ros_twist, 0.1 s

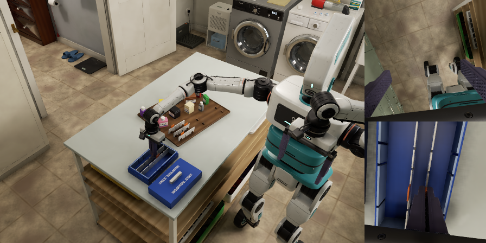R 496 -536 51, 0 0 -100, 18 -98 0, 2. L 412 156 483, 0 0 -100, 0 -100 0, 128. Base. Camera 1147 376 1259, -51 -55 -66, -74 68 1

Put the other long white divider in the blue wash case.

right_twist: {linear: {x: 0.000, y: 0.000, z: -0.012}, angular: {x: 0.00, y: 0.00, z: 0.00}}
right_gripper: {position: 0.015}
left_twist: {linear: {x: 0.000, y: 0.000, z: 0.000}, angular: {x: 0.00, y: 0.00, z: 0.00}}
left_gripper: {position: 0.128}
cmd_vel: {linear: {x: 0.000, y: 0.000}, angular: {z: 0.00}}
